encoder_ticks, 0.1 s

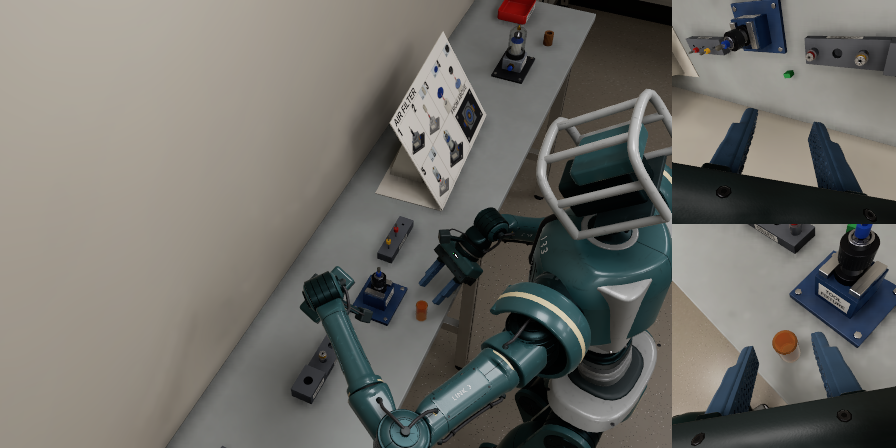R joints 22 16 -49 125 -147 79 0, 358 63 84, 30 64 -70, 90 -43 0, 50. L joints 81 79 -69 110 -73 70 -157, 459 301 236, 33 -47 -82, 19 89 -42, 48. Torso joints 457. Base. Camera -209 1053 1549, 44 -52 -74, -79 -61 -5
2295,2230,1492,3475,371,2942,2047,50,2966,2948,1260,3297,1213,2841,258,48,457,0,0,2048

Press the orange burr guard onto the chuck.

2294,2230,1492,3474,371,2940,2046,50,2965,2948,1260,3298,1212,2839,259,48,457,0,0,2048
